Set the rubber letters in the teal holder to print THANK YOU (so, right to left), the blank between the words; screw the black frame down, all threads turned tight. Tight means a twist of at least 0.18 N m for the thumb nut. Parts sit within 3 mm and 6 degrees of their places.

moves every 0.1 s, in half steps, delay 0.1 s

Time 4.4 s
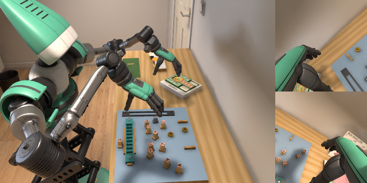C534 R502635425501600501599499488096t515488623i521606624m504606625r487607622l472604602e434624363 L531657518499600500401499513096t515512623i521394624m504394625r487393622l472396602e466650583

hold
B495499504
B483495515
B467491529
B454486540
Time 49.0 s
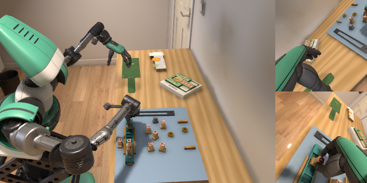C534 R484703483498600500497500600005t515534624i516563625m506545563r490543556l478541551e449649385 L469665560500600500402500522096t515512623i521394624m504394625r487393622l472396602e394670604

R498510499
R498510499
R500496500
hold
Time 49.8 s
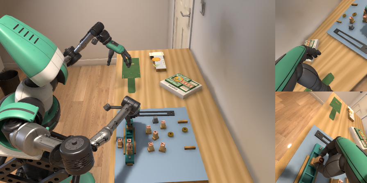C534 R484704483499600500497500600005t515534624i516563625m506545563r490543556l478541551e449649385 L469665560500600500402500522096t515512623i521394624m504394625r487393622l472396602e394670604

R500494500
R500488500
hold
hold
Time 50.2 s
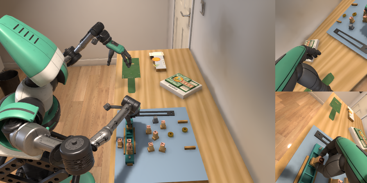C534 R484702483499600500497500600005t515534624i516563625m506545563r490543556l478541551e449649385 L469665560500600500402500522096t515512623i521394624m504394625r487393622l472396602e394670604

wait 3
R498500499
R498502499500502500500
R498506499
R498508499
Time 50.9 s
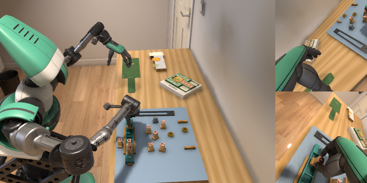C534 R484703483499600500498500600005t515534624i516563625m506545563r490543556l478541551e449649385 L469665560500600500402500522096t515512623i521394624m504394625r487393622l472396602e394670604

R498508499
R500508500
R499508502
R499510502t502509498l500501500
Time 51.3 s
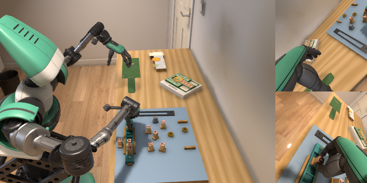C534 R484704483498600500498500600005t515534624i516563625m506545563r490543556l478541551e449650385 L469665560500600500402500522096t515512623i521394624m504394625r487393622l472396602e394670604

R500510500
R500508500
R500506500
R500500500
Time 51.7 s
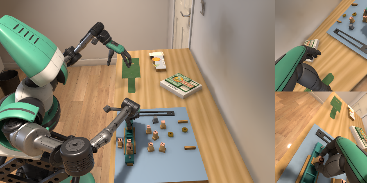C534 R484706483499600500498500600005t515534624i516563625m506545563r490543556l478542551e449650385 L469665560500600500402500522096t515512623i521394624m504394625r487393622l472396602e394670604

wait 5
Rt501506498i501495499
Rt500501500i500499500
Rt500499500i500501500
Rt500498500i500501500
Rt500498500i500502500
Rt500498500i500503500
R498498499t500493500i500505500m500499503r500499502l500499501
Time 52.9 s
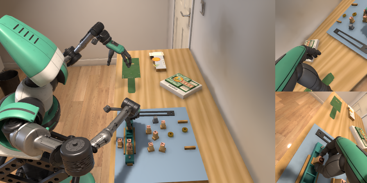C534 R484706483499600500498500600008t515532625i516565625m506545563r490543556l478542551e449651385 L469665560500600500402500522096t515512623i521394624m504394625r487393622l472396602e394670604

Ri500503500m500499507r500497503l501497503
Ri499501500m500498507r500498506l500499504
Rm500499507r500499504l500499503
R500492500m500500505l500499506
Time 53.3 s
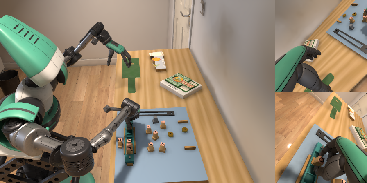C534 R484706483499600500498500600015t515526625i515569625m507544569r490540559l478540553e449650385 L469665560500600500402500522096t515512623i521394624m504394625r487393622l472396602e394670604

R500470500m500500502r500500502
R507444497500506500500m500501502
R527430489501522498500r500500502
R549436477500542500500r500500502e486462488
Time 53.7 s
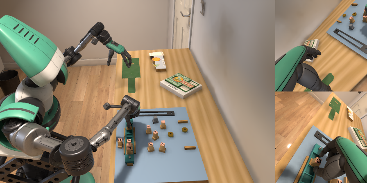C534 R485699482499600500501500600016t515525625i515569625m507543573r490540563l478539559e448647384 L469665560500600500402500522096t515512623i521394624m504394625r487393622l472396602e394670604

R570464467500558500500r500500502e484464487
R580492462500568500500r500500502l501500500e488472492
R586506460500570500500e492478497
R583506461501570498500e497476505
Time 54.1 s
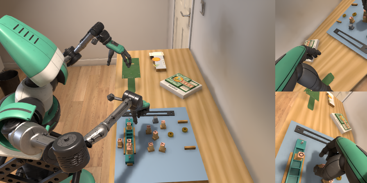C534 R497693477499600500535500594016t515525625i515569625m507544574r490540565l478539559e446642383 L469665560500600500402500522096t515512623i521394624m504394625r487393622l472396602e394670604

R576512464499566497500e499476509
R566520469498556499500e506486516
R544530481498538499500e509496515
R524534489498520499500e506502509
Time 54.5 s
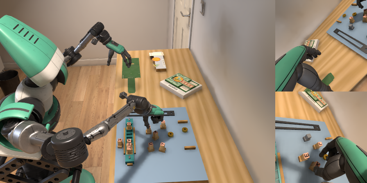C534 R514695469499600501575500566016t515525625i515569625m507544574r490540566l479539559e447638385 L469665560500600500402500522096t515512623i521394624m504394625r487393622l472396602e394670604

R508524495
hold
hold
R499518502500498500500
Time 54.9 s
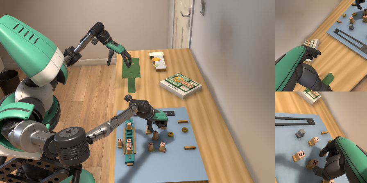C534 R516699468500600500578500562016t515525625i515569625m507544574r490540566l479539559e447639385 L469665560500600500402500522096t515512623i521394624m504394625r487393622l472396602e394670604

R502536501500496500500
R502542501
R500532500
R497518501
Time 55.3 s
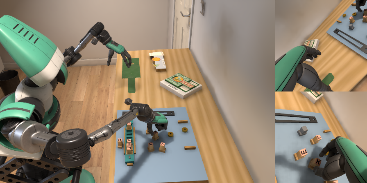C534 R516705468500600500577500564016t515525625i515569625m507544574r490540566l479539559e448641386 L469665560500600500402500522096t515512623i521394624m504394625r487393622l472396602e394670604

hold
R500500500
hold
hold
Rt500505500i500496500
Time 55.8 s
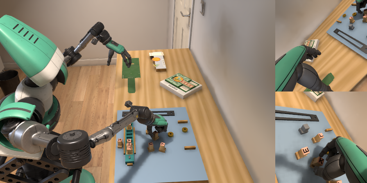C534 R516707468500600500577500564016t515525625i515569625m507544574r490540566l479539559e448642386 L469665560500600500402500522096t515512623i521394624m504394625r487393622l472396602e394670604

hold
Rt500505500i500495500
Rt500505500i501495500
Rt500505500i501495500
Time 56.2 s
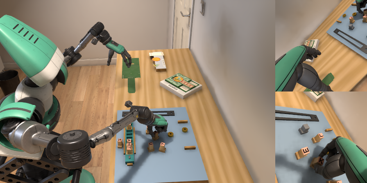C534 R516707468500600500577500564009t515530625i515564625m507544574r490540566l479539559e448642386 L469665560500600500402500522096t515512623i521394624m504394625r487393622l472396602e394670604

Rt500505500i501495500
Rt500503499i500497499
Rt501507498i501493498m500500498r500500498l500500499
Rt501510496i501490496m500500497r500500497l500500497
Ri501491497m500500497l501500497
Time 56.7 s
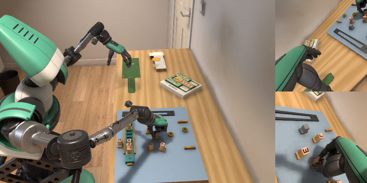C534 R516707469500600500577500564006t515533625i516562625m507544574r490540565l479539559e448642386 L469665560500600500402500522096t515512623i521394624m504394625r487393622l472396602e394670604

R496490499500494500500t501511497i502490497m500500497r500500497
R493474500501482498500m500500497r500500497l501501497
R487468498501466498500m500500497
R479478496500448500500m500500497r500500497l500500498
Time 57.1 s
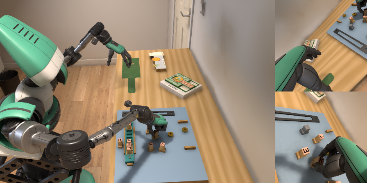C534 R515704469501600500572499570005t515534624i516562625m507544569r490540561l479540555e447643384 L469665560500600500402500522096t515512623i521394624m504394625r487393622l472396602e394670604

R472490496500436500500i501489497m500500497r500500497l500500498e499526490
R469494496500430500500
R469492499498430499500t501510497m500500497r499501498l500501498
R469494499498428499500
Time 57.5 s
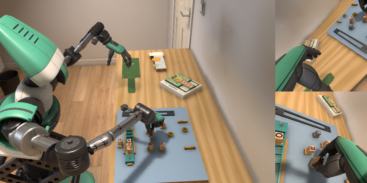C534 R510702468500600500535500594005t515533624i516562626m507544566r491540558l479540553e448649383 L469665560500600500402500522096t515512623i521394624m504394625r487393622l472396602e394670604

R469494499500428500500
R469496496500428500500m500501498r500501499l500501499e516518523
R469494496500428500500e517510528
R469494499500428500500e519506534
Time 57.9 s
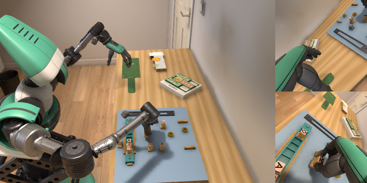C534 R504701468500600500493500600005t515533624i516562626m507544564r490541557l479541552e450653385 L469665560500600500402500522096t515512623i521394624m504394625r487393622l472396602e394670604

R469494499500430500500r500502499e521506538
R469496499500430500500e520504539
R468496498498430499500e519502541
R468496498498428499500e518500543
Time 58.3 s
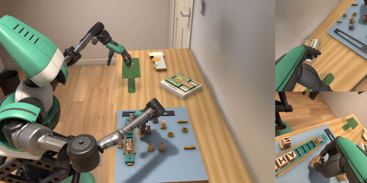C534 R497700467500600501441499581005t515533624i516562626m507545562r490543556l478541551e454654394 L469665560500600500402500522096t515512623i521394624m504394625r487393622l472396602e394670604

R468496498500428500500e516500541
R469500499500430500500e516500541
R471500500498436499500e512498536
R474500500498442499500e510496533
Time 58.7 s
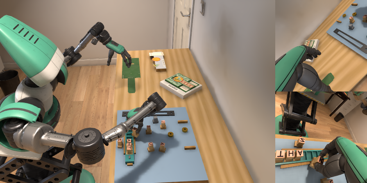C534 R491699467500600501410500543005t515533624i516562626m507545562r490543556l478541551e457654402 L469665560500600500402500522096t515512623i521394624m504394625r487393622l472396602e394670604

R477500499498450499500e509498527
R479502499500454500500e506498520
R482502498499460502500
R487500498499466502500
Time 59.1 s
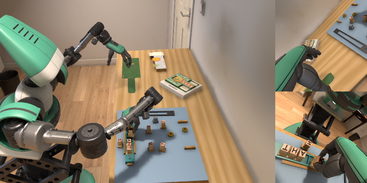C534 R487700467501600501401500513005t515533624i516562626m507545562r490543556l478541551e458653405 L469665560500600500402500522096t515512623i521394624m504394625r487393622l472396602e394670604

R490498501500478500500e502488511
hold
R498500499498498499500
hold
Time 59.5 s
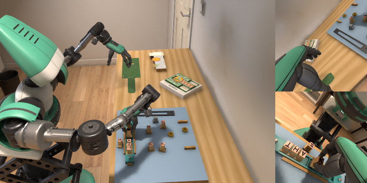C534 R485700466500600501400500496005t515533624i516562626m507545562r490543556l478541551e458652407 L469665560500600500402500522096t515512623i521394624m504394625r487393622l472396602e394670604

R500500500500500500500
hold
R500502500501500503500
R501508498498502506500
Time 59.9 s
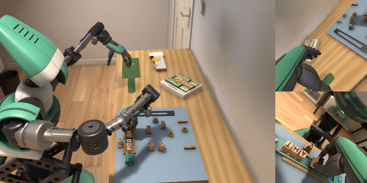C534 R485700466500600500400500496005t515533624i516562626m507545562r490543556l478541551e458652408 L469665560500600500402500522096t515512623i521394624m504394625r487393622l472396602e394670604

R501510498
R499510497
R499510497
R498510499
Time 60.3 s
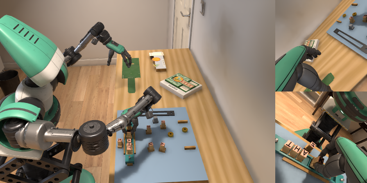C534 R485702466497600499400497497005t515533624i516562626m507545562r490543556l478541551e459653408 L469665560500600500402500522096t515512623i521394624m504394625r487393622l472396602e394670604

R500510500
R500510500
R500510500
R500510500
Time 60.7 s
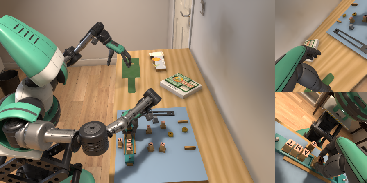C534 R485704466497600499400497497005t515533624i516561625m507545562r490543556l478541551e459654408 L469665560500600500402500522096t515512623i521394624m504394625r487393622l472396602e394670604

R500510500
R498510499
hold
R500498500
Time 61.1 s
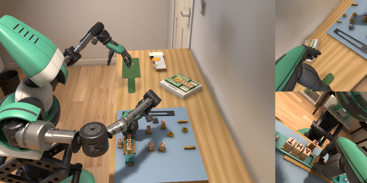C534 R485706466498600500400498497005t515533624i516561625m507545562r490543556l478541551e459655408 L469665560500600500402500522096t515512623i521394624m504394625r487393622l472396602e394670604

hold
R500500500
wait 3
Rt502508498i501492498
Rt501503499i500497499
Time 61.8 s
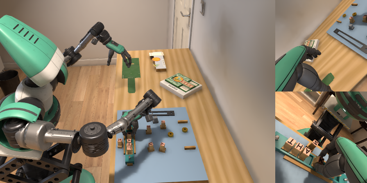C534 R485706466497600499400497497005t515533624i516561625m507545562r490543556l478541551e459655408 L469665560500600500402500522096t515512623i521394624m504394625r487393622l472396602e394670604

Rt500499500i500501500
Rt500499500i500501500
Rt500498500i500502500
Rt500498500i500502500
Rt500494500i500505500m500500501r500499501l500500501
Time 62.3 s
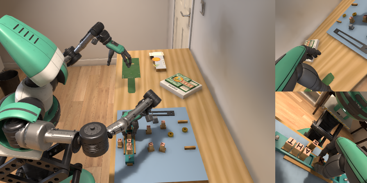C534 R485706466497600499400497497009t515531625i516564626m507545562r490543556l478541551e459655408 L469665560500600500402500522096t515512623i521394624m504394625r487393622l472396602e394670604

Rm500499505r500498504l500499503
Rm500498507r500499503
Rm500498508r500498506l501498506
R498496499m499500506r500499504l500500503
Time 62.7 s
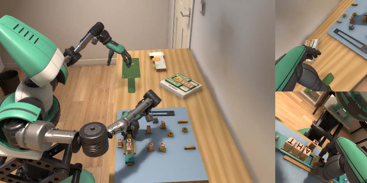C534 R485706466497600499400497497015t515526625i516568626m507543568r490542559l478540554e459655408 L469665560500600500402500522096t515512623i521394624m504394625r487393622l472396602e394670604

R498476499m499500504l500500503
R500452500502502501500i499500500r500500502l500500502e498472499
R497434498500518500500m500500502r500500502l501499503e493454486
R493432493500536500500r500500502e487456465
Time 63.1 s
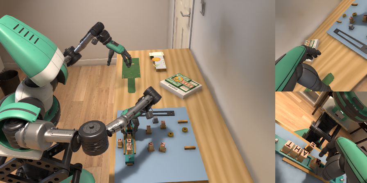C534 R485700466497600500400497498016t515525625i515569626m506543573r490540563l478540558e458653408 L469665560500600500402500522096t515512623i521394624m504394625r487393622l472396602e394670604

R488456490500554500500r500500502e481474445
R485486486500566500500e478500431
R485504486500570500500e470512421
R483508486500572500500e466514420
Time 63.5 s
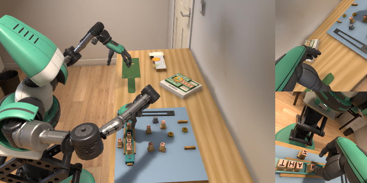C534 R483693464498600500407498536016t515525625i515569626m506543574r490540566l479539560e455647398 L469665560500600500402500522096t515512623i521394624m504394625r487393622l472396602e394670604

R484506487500572500500e457506419
R484504487500572500500e454500424
R484506487500570500500e451498429
R484506487500570500500e445500431
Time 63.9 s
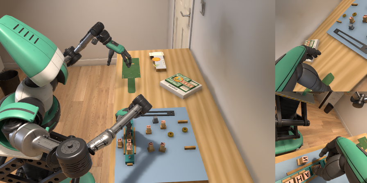C534 R479694461499600501436499576016t515525625i515569626m506543574r490540566l479539560e448649383 L469665560500600500402500522096t515512623i521394624m504394625r487393622l472396602e394670604

R484506487500572500500e443496437
R484506487500572500500e443496444
R483506489500566500500e445498449
R485508490500558500500e453494462
